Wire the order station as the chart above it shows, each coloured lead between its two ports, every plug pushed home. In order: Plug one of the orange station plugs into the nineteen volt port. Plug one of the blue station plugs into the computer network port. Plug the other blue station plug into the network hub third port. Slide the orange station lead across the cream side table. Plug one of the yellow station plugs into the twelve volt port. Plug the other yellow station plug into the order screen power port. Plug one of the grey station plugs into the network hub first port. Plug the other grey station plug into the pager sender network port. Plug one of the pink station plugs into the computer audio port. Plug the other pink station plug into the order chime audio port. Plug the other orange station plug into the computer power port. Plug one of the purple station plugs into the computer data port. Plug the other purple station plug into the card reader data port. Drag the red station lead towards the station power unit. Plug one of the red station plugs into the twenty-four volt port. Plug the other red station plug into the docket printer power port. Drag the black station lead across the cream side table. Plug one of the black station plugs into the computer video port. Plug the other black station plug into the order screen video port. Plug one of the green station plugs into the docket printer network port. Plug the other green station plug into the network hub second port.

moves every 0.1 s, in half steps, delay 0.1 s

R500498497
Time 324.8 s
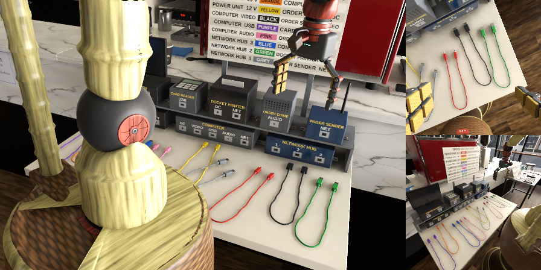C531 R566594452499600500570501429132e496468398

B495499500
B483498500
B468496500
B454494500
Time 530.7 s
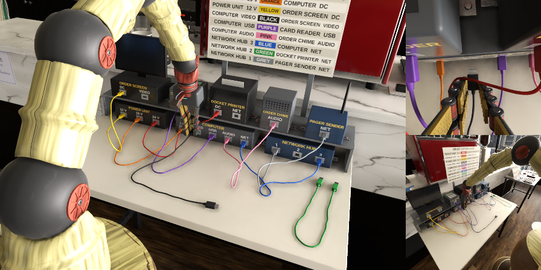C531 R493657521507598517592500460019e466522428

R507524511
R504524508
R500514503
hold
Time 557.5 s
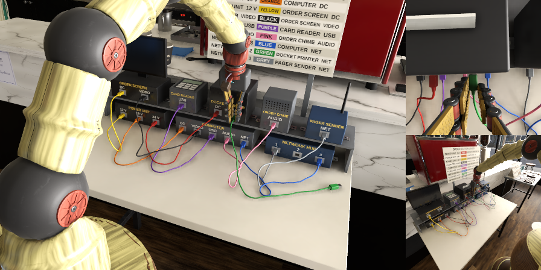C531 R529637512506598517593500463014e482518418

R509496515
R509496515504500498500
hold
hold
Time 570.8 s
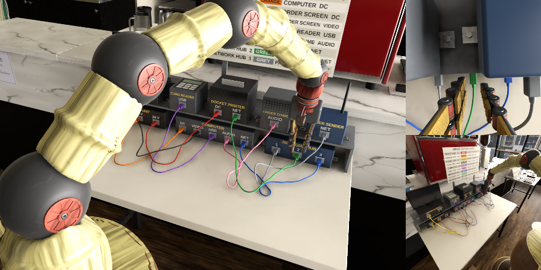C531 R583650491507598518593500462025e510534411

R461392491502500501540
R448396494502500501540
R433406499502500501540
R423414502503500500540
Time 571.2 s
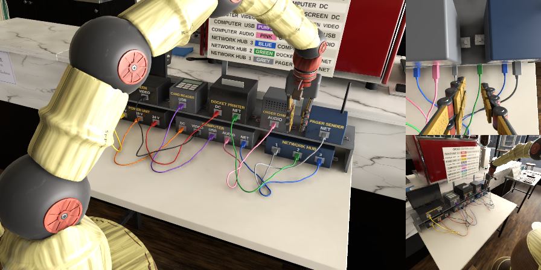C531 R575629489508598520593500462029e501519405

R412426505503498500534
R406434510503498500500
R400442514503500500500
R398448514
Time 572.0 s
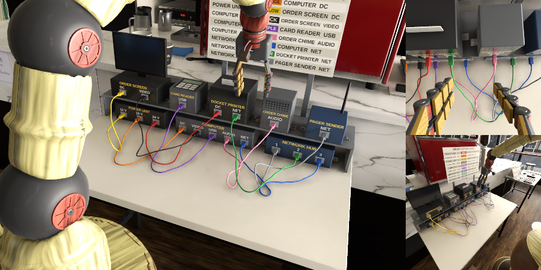C531 R537604494510597524593499462070e476497395

R398450514
R399450515503498500500
R405454515
R414460510
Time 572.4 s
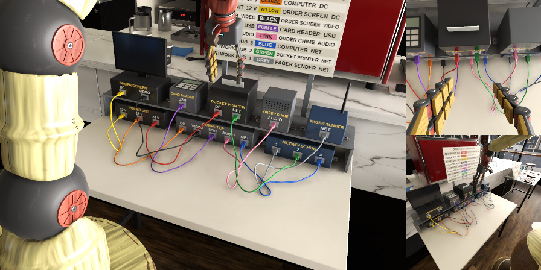C531 R516594497511596526593500462070e465491390

R437468507502500501500
R458478504
R479488501
hold
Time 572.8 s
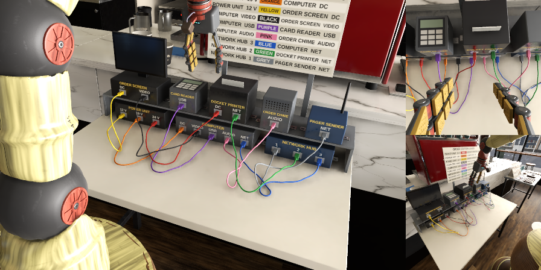C531 R502588500511596527593500462070e459489387

hold
hold
hold
hold
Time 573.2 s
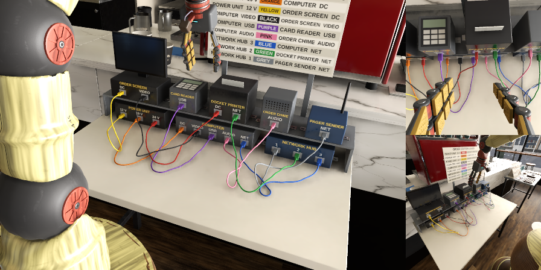C531 R502588500511596527593500463070e458489387

hold
hold
hold
hold
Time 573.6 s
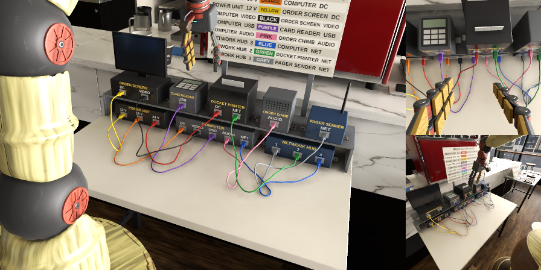C531 R501588500511596527593500463070e458489387

hold
hold
hold
hold
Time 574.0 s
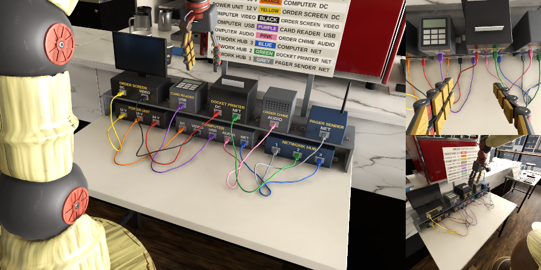C531 R501588500510596527593500463070e458489387

done
